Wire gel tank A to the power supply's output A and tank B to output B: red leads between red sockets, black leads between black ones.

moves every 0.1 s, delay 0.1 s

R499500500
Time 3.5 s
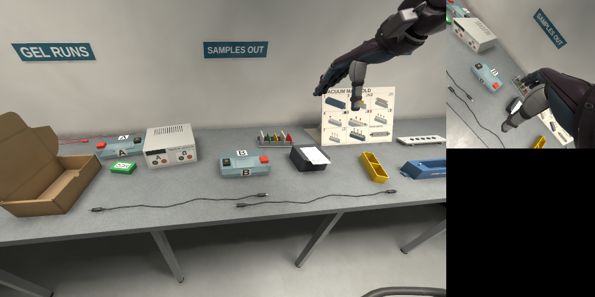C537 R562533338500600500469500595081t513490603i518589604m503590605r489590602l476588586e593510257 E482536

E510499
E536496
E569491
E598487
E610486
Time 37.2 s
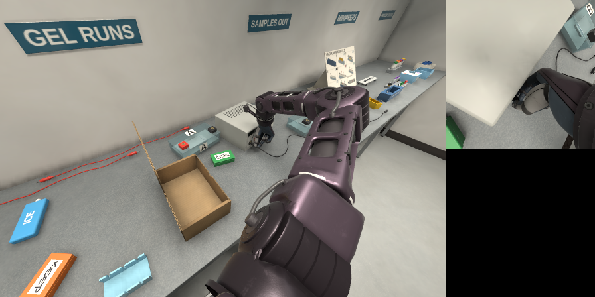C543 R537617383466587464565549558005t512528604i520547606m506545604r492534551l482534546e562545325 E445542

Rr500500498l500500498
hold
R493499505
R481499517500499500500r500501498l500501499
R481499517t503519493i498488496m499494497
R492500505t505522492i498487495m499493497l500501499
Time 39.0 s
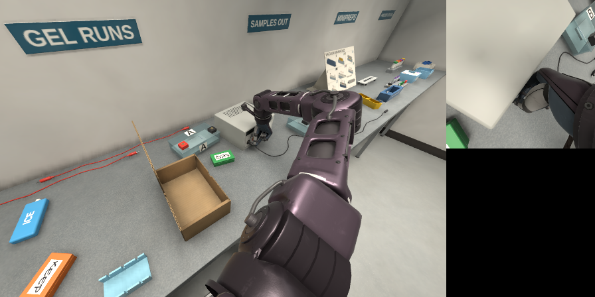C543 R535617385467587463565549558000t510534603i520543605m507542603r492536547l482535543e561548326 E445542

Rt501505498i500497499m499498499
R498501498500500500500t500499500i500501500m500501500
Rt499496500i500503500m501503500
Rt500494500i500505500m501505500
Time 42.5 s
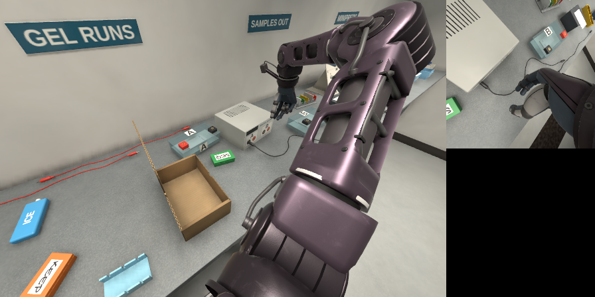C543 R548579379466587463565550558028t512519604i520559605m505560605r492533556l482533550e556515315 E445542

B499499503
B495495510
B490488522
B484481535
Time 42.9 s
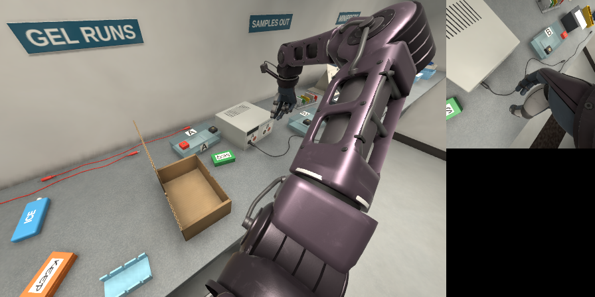C543 R548579379467587463565549558028t512519604i520559605m505560605r492533556l482533550e557515315 E445542

B480474547
B476469556
B472464565
R499500499 B470461571
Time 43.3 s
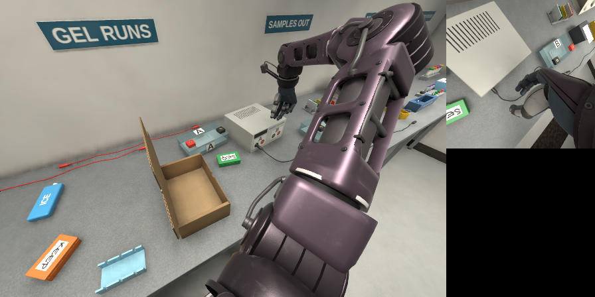C543 R548579380466587463565550558028t512519604i520559605m505560605r492533556l482533550e557515315 E445542

B468458577
B467456580
B466454583
B466454582
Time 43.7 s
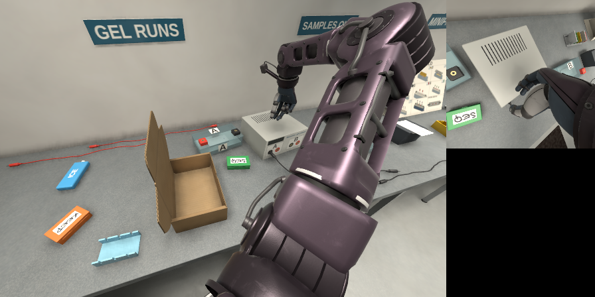C543 R548579379466587463565550558028t512519604i520559605m505560605r492533556l482533550e556515317 E445542

B467455580
B468458576
B471462570
B473466563
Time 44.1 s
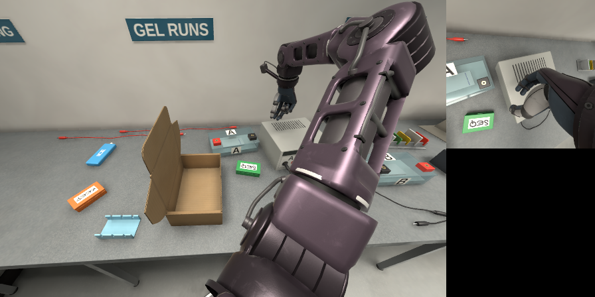C543 R547579379466587463565550558028t512519604i520559605m505560605r492533556l482533550e556515315 E445542

B477470554
B482477542
B487483531
B491490519
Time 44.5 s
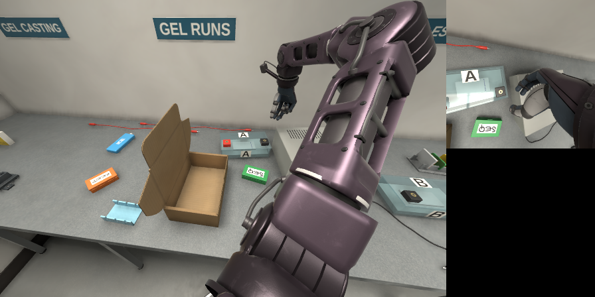C543 R547579379466587463565550558028t512519604i520559605m505560605r492533556l482533550e555515314 E445542

B496496508
hold
hold
hold
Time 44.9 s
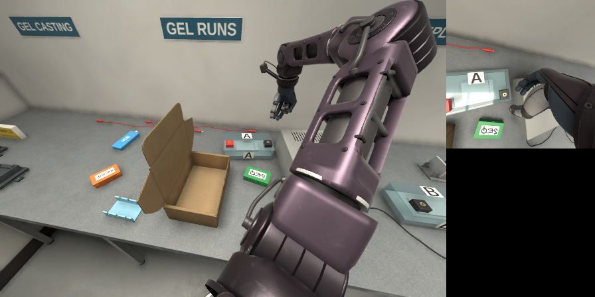C543 R547579379466587463565550558028t512519604i520559605m505560605r492533556l482533550e556515314 E445542

hold
hold
hold
hold
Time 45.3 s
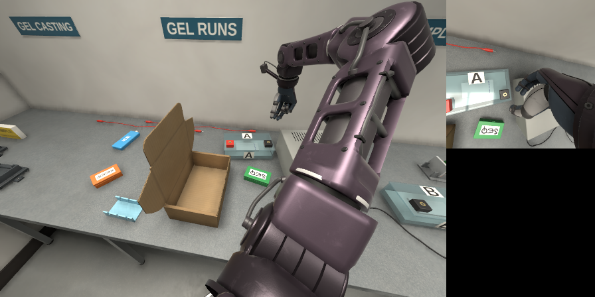C543 R547579379466587463565550558028t512519604i520559605m505560605r492533556l482533550e556515315 E445542

R497503504502497499500t500492500i500508500m500508500
R494507510504494497500t500488500i500513500m500513500
R490512518508490496500
R487515523510486494500
R486517526511484494500
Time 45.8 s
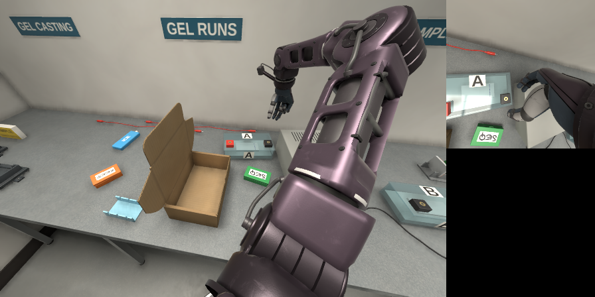C543 R547581382470589465563546562046t512510604i520569605m505569605r492533556l482533550e555516317 E445542

R486517527512484493500
R486517527512485494500
R486517526512485494500
R486518526512484494500
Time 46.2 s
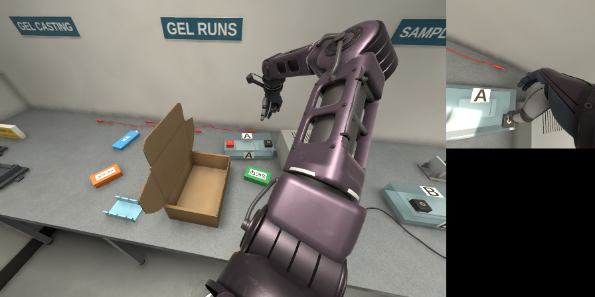C543 R542588392484595473552532579053t512507604i520572605m505572605r492533556l482533550e552520321 E445542

R487518526512484494500e489513513
R487518526512484494500
R487519526511485494500
R488525525511486494500
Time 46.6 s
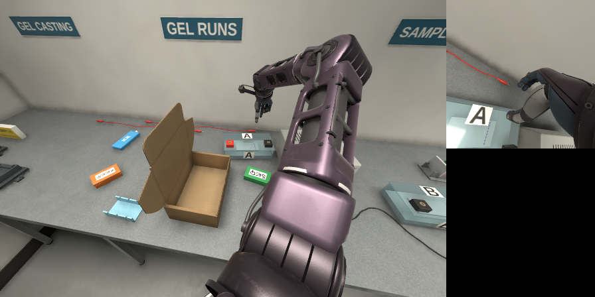C543 R537595404497599486534514593053t512507604i520572605m505572605r492533556l482533550e548525326 E445542

R491531522509488495500
R495536517506492497500
R498537512
R500533507502499500500
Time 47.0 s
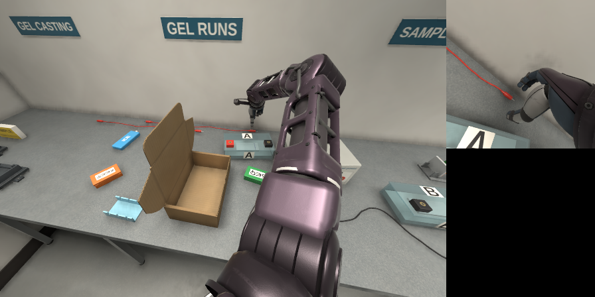C543 R534606413505600498519501598053t512507604i520572605m505573605r492533556l482533550e545534331 E445542

R501525503
R500513501
R500504499
hold
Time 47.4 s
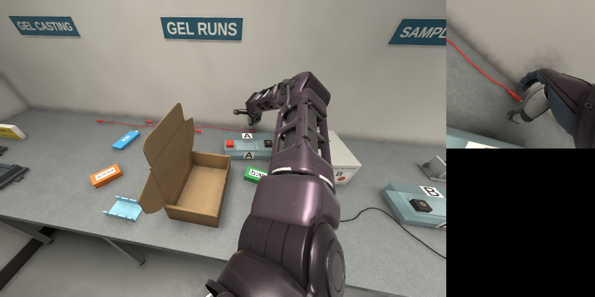C543 R535617415505600499518500598053t512507604i520572605m505572605r492533556l482533550e543542334 E445542

hold
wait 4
R499498498
hold
hold
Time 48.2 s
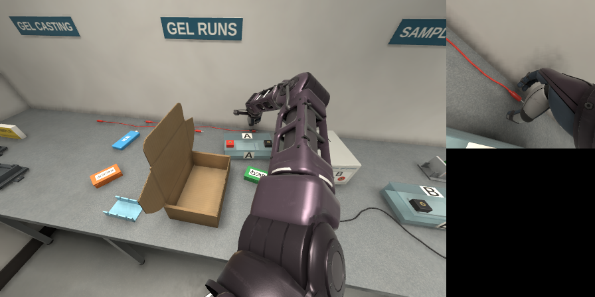C543 R535617415505600499518500598053t512507604i520572605m505572605r492533556l482533550e543542334 E445542

hold
R501501498t500495500i500505500m500505500
R502503498t500494500i500506500m500506500
R504505498500499500500
R505506499500498500500
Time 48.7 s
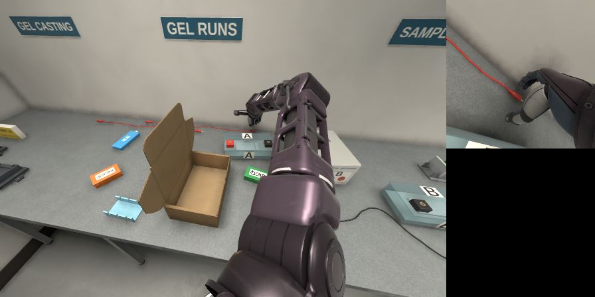C543 R535617415505600499518500598061t512503604i520576605m505576605r492533556l482533550e543542334 E445542

R505508498
R504510498500499500500
R502511498500499500500
R501512498
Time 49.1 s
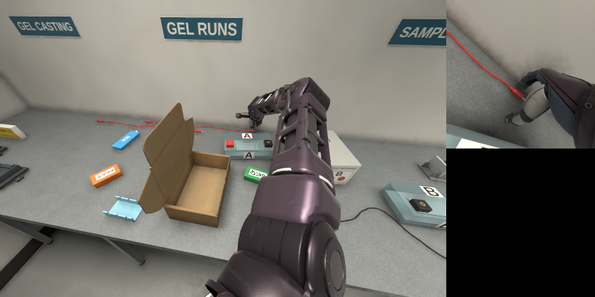C543 R537621415505600499516500599064t512501604i520578605m505578605r492533556l482533550e544544334 E445542

R500510498
R499508498
R499504499
hold
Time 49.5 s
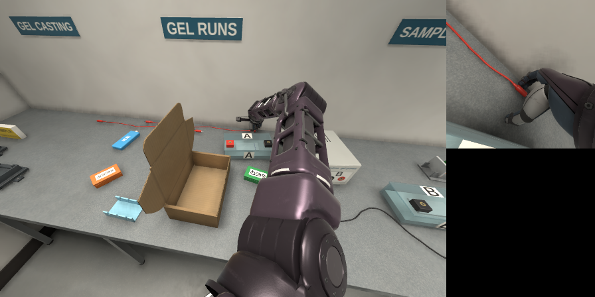C543 R537625415505600499516500599064t512501604i520578605m505578605r492533556l482533550e544547335 E445542

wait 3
R499500498
hold
hold
R500500498m500500501
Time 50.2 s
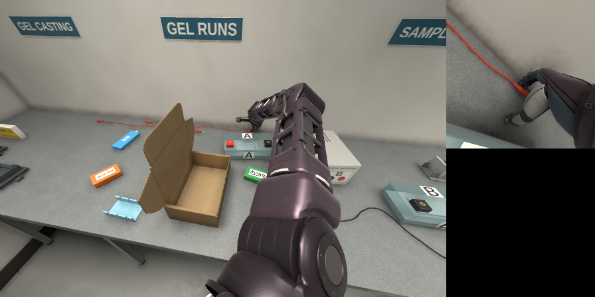C543 R537625416505600499516500599065t512501604i520578605m505578605r492533556l482533550e543547335 E445542

Ri500500501
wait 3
Ri500500499
Rt500507500i500497499m500495500
Ri500496500
Rt500506500i500494500
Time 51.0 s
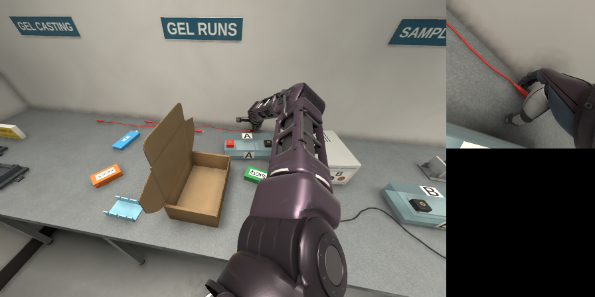C543 R537625416505600500516500599063t512502604i520577605m505578605r492533556l482533550e544547335 E445542

Rt500506500i500494500m500495500
Rt500506500m500495500
Ri500494500m500495500
Rt500505500i500494500m500495500
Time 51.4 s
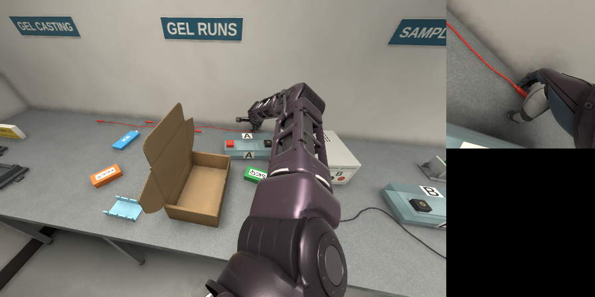C543 R537625416505600500516500599050t512509604i520572605m505572605r492533556l482533550e544547335 E445542

Rm500495500
Rt501504500i500495500m500495500
Ri500495500m500495500
Rt500504500i500495500m500495500
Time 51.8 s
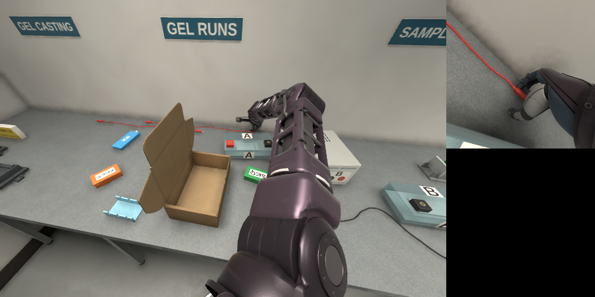C543 R537625416505600500516500599040t512514604i520567605m505566605r492533556l482533550e544547335 E445542

Ri500495500m500495500
Rt500503500i500495500m500495500
Rt500504500i500495500m500495500
Ri500495500m500495500
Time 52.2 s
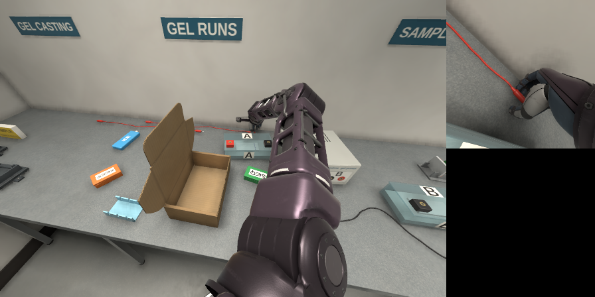C543 R537625416505600500516500599032t512517604i520563605m505559605r492533556l482533550e544547335 E445542

Rt500504500i500495500m500495500
Ri500495500m500495500
Rt500504500i500495500m500494500
Rt500504500i500494500m500494500
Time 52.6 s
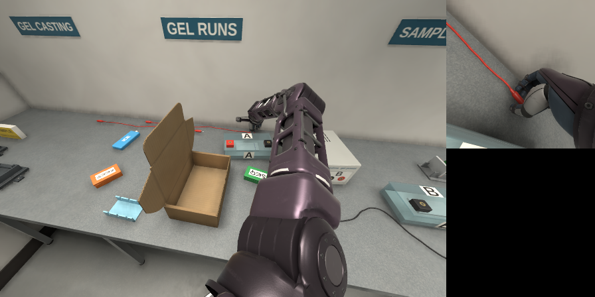C543 R537625416505600500516499599023t513521604i520560606m505553606r492533556l482533550e544547335 E445542

Ri499494500m500494500
Rt500504500i499493499m500494499
Rt500504500i500493499m500494499
Rt500499500i500494499m500499499
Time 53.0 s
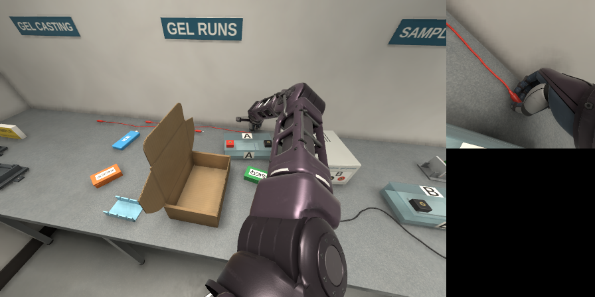C543 R537625416505600500516499599013t513525604i520554606m505547606r492533556l482533550e544547335 E445542

Ri500496500
Rt500503499i499500500m500497499
Rt501509498i499499499m500495498r500501498l500500499
Rt501514496i499497498m499493497r500500497l500500498
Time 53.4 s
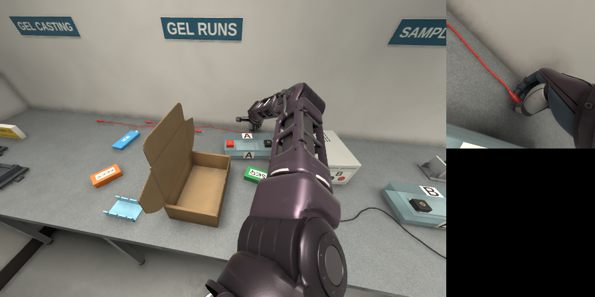C543 R537625416505600499516500599011t513524604i520550605m505546605r492533556l482533550e544547335 E445542

Ri500496499m499493497l501500498
Rr500500498l501500498
Rr500500498l501500498
Rr500500498l500500498
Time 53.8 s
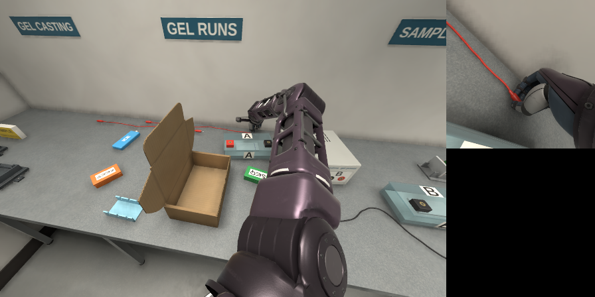C543 R537625416505600499516500599009t513526604i520550605m505546606r492534553l483533548e544547335 E445542

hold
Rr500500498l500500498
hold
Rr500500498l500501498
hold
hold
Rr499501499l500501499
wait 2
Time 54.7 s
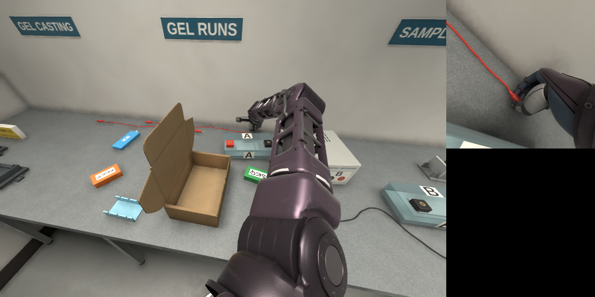C543 R537625416505600499516500599009t513526604i520550605m505546606r491534548l482535543e544547335 E445542

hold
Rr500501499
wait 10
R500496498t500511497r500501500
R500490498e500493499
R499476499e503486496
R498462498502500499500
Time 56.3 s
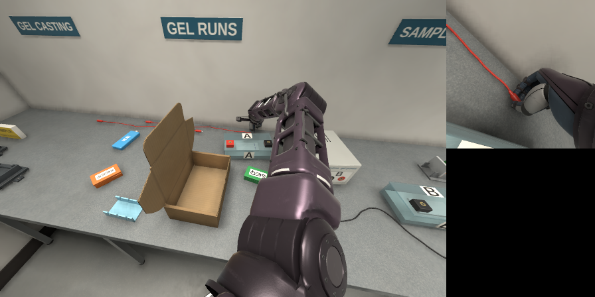C543 R537624415505600499516500599009t513526604i520550605m505546606r492536547l482535543e544546335 E445542

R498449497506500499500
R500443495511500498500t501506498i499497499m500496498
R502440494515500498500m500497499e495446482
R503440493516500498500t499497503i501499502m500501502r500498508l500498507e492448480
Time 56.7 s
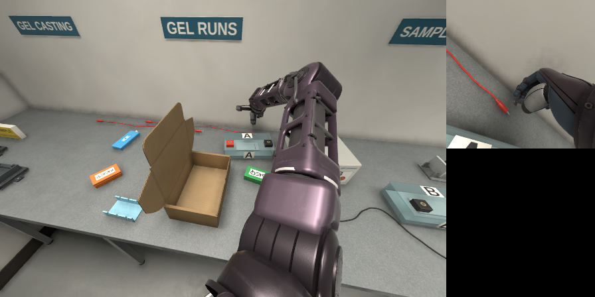C543 R537607415506600506515493599000t513535602i519546604m505541604r492536547l482535543e546534331 E445542

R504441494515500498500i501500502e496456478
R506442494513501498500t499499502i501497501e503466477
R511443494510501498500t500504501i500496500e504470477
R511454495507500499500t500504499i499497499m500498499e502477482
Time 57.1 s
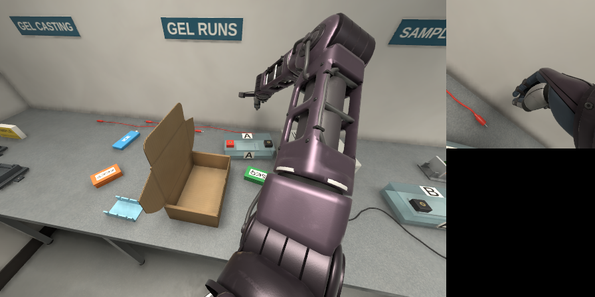C543 R539585414509596526515473595000t513533605i520545606m505542606r492534555l482533550e544516323 E445542

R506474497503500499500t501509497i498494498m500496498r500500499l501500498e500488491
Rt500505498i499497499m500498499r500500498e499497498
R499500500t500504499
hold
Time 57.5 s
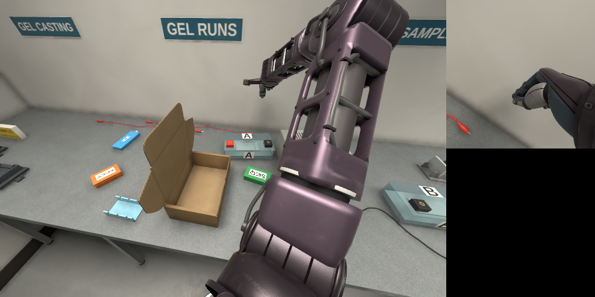C543 R542573413510594531515467593000t513535605i519541605m505541605r492534554l482533549e545510318 E445542

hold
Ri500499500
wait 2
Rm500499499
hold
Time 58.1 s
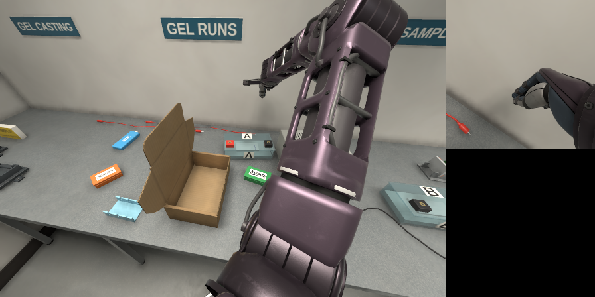C543 R542573413510594531515468593000t513535605i520542605m505541605r492534553l482533548e545510318 E445542

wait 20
R498508500497502501500
R496519501494504502500t500501499i500501500m500501500
R493533502489506503500t500492500i501509501m500510501r500500501l500500501
R491543503486507503500t500485500i500517500m501517500r500500502
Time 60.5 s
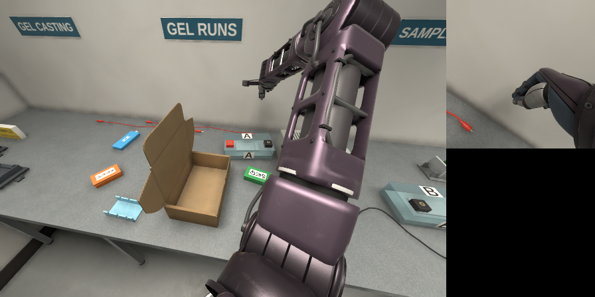C543 R541575414510595529517470594000t513535605i520542606m505542605r492534553l482533548e543511320 E445542

R490549504484508504500t500484500i500513499m500516500l500500502
R491551504484508504500i499511499
R493549502487507503500
R495546501491505502500
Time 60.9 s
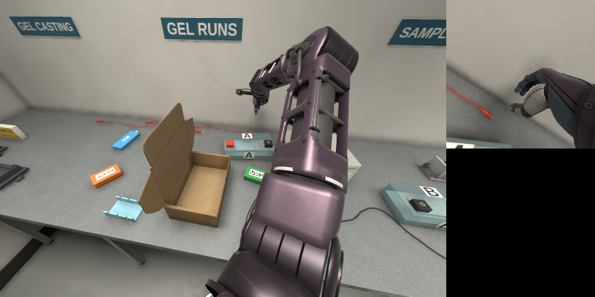C543 R538594415507599508528491596026t513520605i520558605m506560605r492534555l482533550e542524328 E445542

R497542500495503501500i500501500e491530514
R499539499
R500531499
R499523499
